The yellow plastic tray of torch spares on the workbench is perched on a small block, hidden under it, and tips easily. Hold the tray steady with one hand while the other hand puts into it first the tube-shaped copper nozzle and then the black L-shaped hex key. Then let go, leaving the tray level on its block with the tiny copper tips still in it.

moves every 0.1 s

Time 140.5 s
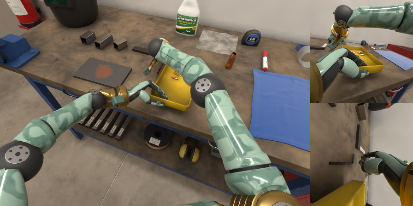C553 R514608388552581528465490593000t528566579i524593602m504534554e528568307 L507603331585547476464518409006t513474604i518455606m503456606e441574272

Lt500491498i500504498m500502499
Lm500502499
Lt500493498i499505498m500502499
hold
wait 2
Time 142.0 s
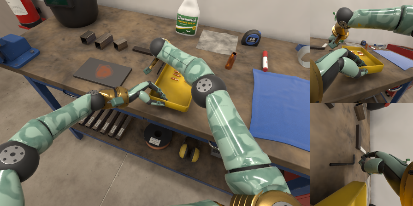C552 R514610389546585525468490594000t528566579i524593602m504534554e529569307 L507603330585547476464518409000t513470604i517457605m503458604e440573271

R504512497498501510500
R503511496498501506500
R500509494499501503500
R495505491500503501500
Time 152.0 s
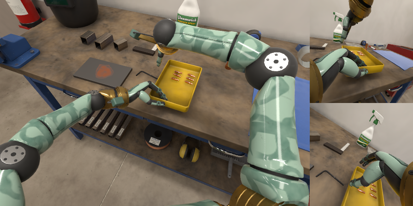C552 R511589367481596522552491585054t513506605i518572605m504573605e551548301 L507603330585547476464518409000t513470604i517457605m503458604e440573271

R549498500506503510500t500502500i500499500m500499500
R551498500506503511500t500505500i500497500m500498500e548517487
R552497500506504511500t500502500i500498500m500497500e545522484
R552497500506504511500t500503500i500497500m500498500
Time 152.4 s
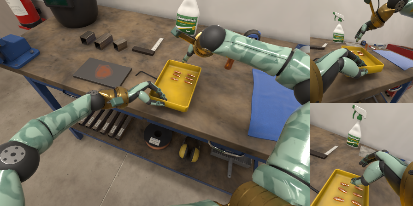C552 R532588368467589532558492581047t513511605i518569605m504571605e573555294 L506603330585547476464518409000t513470604i517457605m503458604e439573271

R552498500506503511500t500499500i500499500m500500501
R552498501506503510500i500501500m500499500
R551497501507504511500i500501500
R551497500507504511500
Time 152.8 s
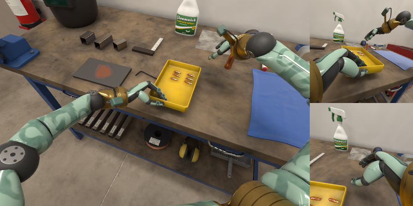C552 R554587369454578542562495578046t513510605i518568605m504569605e587567283 L506603330585547476464518409000t513470604i517457605m503458604e439573272

R551498500506504511500
R551499501506504511500
R550499502507504510500
R546500502506504509500
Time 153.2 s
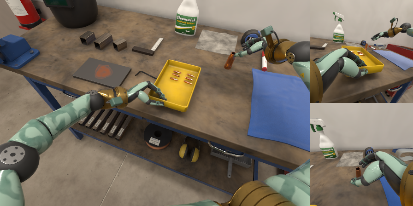C552 R577586371444565552567498574047t513510605i518568605m504569605e591576277 L506603330585547476464518409000t513470604i517457605m503458604e439573272

R539502502505503508500
R524506503504502505500
R506511504
R496510503
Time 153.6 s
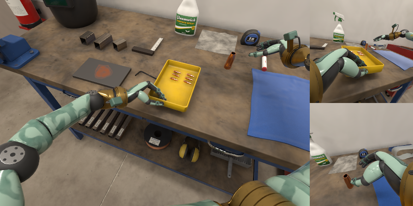C552 R588589373440557557569500573047t513510605i518568605m504569605e591577276 L505603330585547476464518409000t513470604i517457605m503458604e438573272

hold
hold
hold
R494505501t500501500i500499500
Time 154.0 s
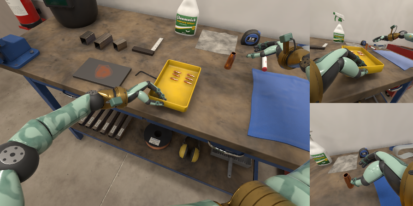C552 R588590374441557557569500572047t513510605i518568605m504569605e591577277 L506603330585547476464518409000t513470604i517457605m503458604e439573272

R490510506t500505500i500497500m500498500
R487513508t500502500i500498500
R486515509t500504500i500497500
R486514508t500499500i501500500
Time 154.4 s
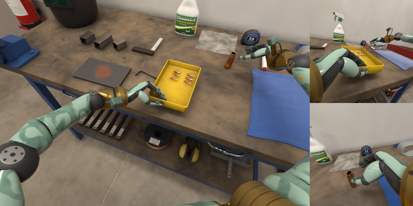C552 R583596379441557557569500572042t513513605i518566605m504567605e589573281 L506603330585547476464518409000t513470604i517457605m503458604e439573272

R487512506t500503500i500496500m500496500
R489509504t500504500i500495500m500495500
R491507503m500495500
R492505501i500499500m500499500
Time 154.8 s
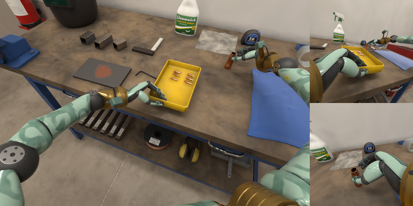C552 R579601383441557557569500572034t513516605i518561605m504563605e586571285 L506603330585547476464518409000t513470604i517457605m503458604e439573271

R493504500t500507499i500496500m500498500
Rt500502500i500499500m500499500
Rt499500500
hold
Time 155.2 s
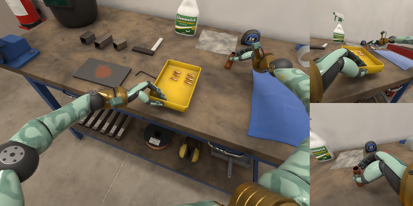C552 R578602384441557557569500572028t513520604i518559605m504561605e585571286 L506603330585547476464518409000t513470604i517457605m503458604e439573271

Rt500504500i500495500m500495500
hold
Rt500505500i500495500m500495500
Rt500504500i500495500m500495500
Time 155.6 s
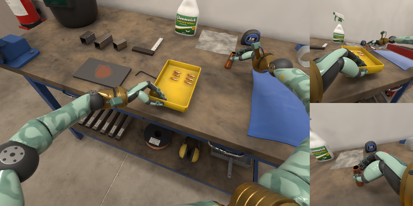C552 R578602384441557557569500572021t513523605i518555605m504556605e585571286 L506603330585547476464518409000t513470604i517457605m503458604e439573271

Rt500504500i500495500m500495500
Rt500499500i500499500m500495500
Rm500495500
Rm500495500
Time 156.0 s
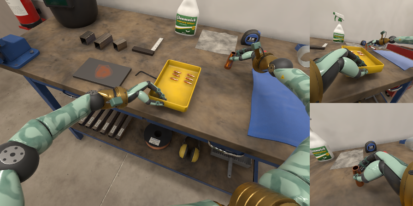C552 R578602384441557557569500572018t513522605i518553606m504552605e585571286 L506603330585547476464518409000t513470604i517457605m503458604e439573272

Rt500506499i500496499m500500499
Rt501510498i500494499m500500499
hold
Rt500508498
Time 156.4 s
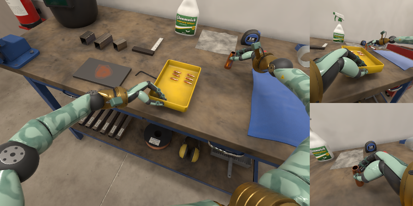C552 R578602384441557557569500572015t513524605i518552606m504551605e585571286 L506603330585547476464518409000t513470604i517457605m503458604e439573271

Ri499494498m500498499
hold
hold
hold
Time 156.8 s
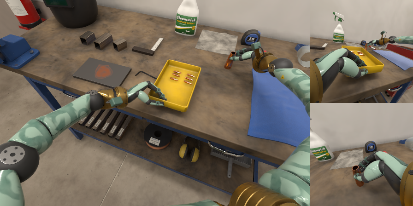C552 R578602384441557557569500572014t512524604i517552606m504550605e585571286 L506603330585547476464518409000t513470604i517457605m503458604e439573272

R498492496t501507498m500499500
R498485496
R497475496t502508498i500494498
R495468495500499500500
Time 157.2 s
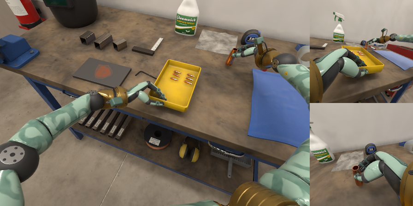C552 R578597384441557557569500572014t512525604i517552606m504550605e585570285 L506603330585547476464518409000t513470604i517457605m503458604e439573271

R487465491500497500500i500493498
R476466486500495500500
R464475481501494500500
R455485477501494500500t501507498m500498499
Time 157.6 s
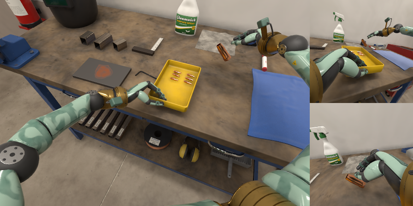C552 R569583380438557553564500576005t514530603i518546604m504550605e587568283 L506603330585547476464518409000t513470604i517457605m503458604e439573271

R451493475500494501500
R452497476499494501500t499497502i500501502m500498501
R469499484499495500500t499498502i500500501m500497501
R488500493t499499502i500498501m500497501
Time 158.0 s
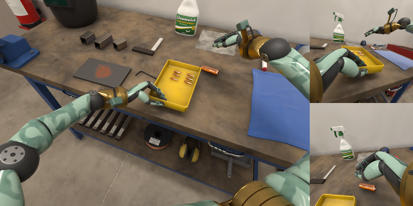C552 R551581372434557549559499581004t513530604i517546605m504547605e589569281 L506603330585547476464518409000t513470604i517457605m503458604e439573272

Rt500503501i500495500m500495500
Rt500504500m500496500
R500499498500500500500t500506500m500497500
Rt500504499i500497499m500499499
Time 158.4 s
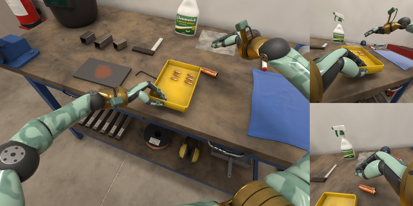C552 R551581372434557548558500581000t513533605i518543606m504543605e589569281 L506603330585547476464518409000t513470604i517457605m503458604e439573272

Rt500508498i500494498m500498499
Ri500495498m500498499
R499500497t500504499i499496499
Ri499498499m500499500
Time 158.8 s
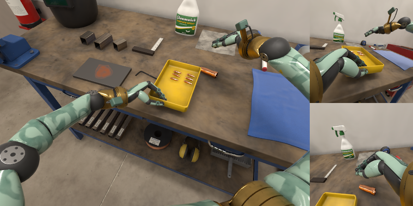C552 R551581372434558548558500581000t512534605i518541605m504541605e589569281 L506603330585547476464518409000t513470604i517457605m503458604e439573272

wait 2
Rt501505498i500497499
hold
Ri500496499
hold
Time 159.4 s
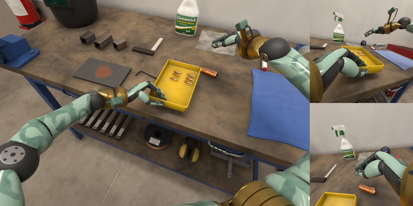C552 R551581372434557548558500581000t512535604i518543606m503542605e589569281 L506603330585547476464518409000t513470604i517457605m503458604e439573272

R500502498498500496500t501500500i500501500m500503500
R501506498494500491500t500489501i500512501m500514501
R501508498491501488500t500480500i501519501m500524502
R502509498490501486500t500480500i500520500m500517500
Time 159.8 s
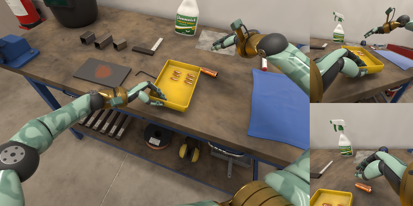C552 R552584372441568543559500581014t512526605i518551607m503554606e587565283 L506603330585547476464518409000t513470604i517457605m503458604e439573272

R503510498490500485500i499514499m500511499
R503511499489500485500
R502511499489500484500
R502511499489500484500
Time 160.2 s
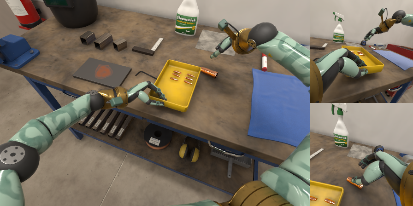C552 R554589372459586530559500581040t512513605i517565606m503565605e581558287 L506603330585547476464518409000t513470604i517457605m503458604e439573272

R502512498489501485500
R502512498489501485500
R502511499489500484500
R502511499489500485500
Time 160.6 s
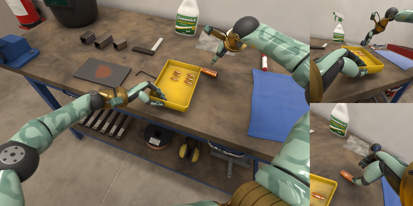C552 R556595372480597514559500580040t512513605i517565606m503565605e572553293 L506603330585547476464518409000t513470604i517457605m503458604e439573271

R502511499491500486500
R502509498492500488500
R501505497495500493500
R500502497
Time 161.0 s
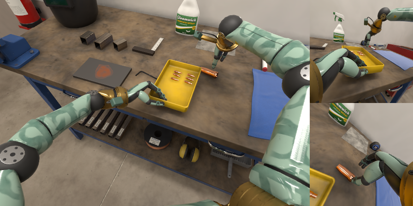C553 R557599371497600502559500580040t512513605i517565606m503565605e565552297 L506603330585547476464518409000t513470604i517457605m503458604e439573271

hold
hold
R497505500497500495500t500501500i500499500m500499500
R493511504494500491500
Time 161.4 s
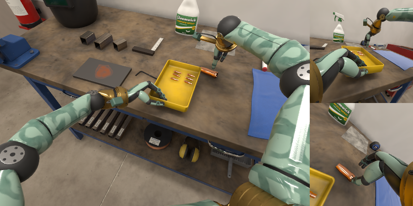C552 R557600372499600500560500580040t512513605i517565606m503565605e563553299 L506603330585547476464518409000t513470604i517457605m503458604e439573272

R490516506493500489500
R489518505492500489500
R491517504493500490500
R493515502496499493500
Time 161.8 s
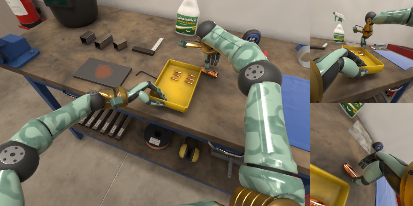C553 R554606375514599489560500580039t512514605i517564606m503564605e548559306 L506603330585547476464518409000t513470604i517457605m503458604e439573271

R495513499498499496500
R497511497t500504500i500497500m500497500
R498509496t501505499i500496499m500498499
R499507496500500500500t500503500i500497500m500497500
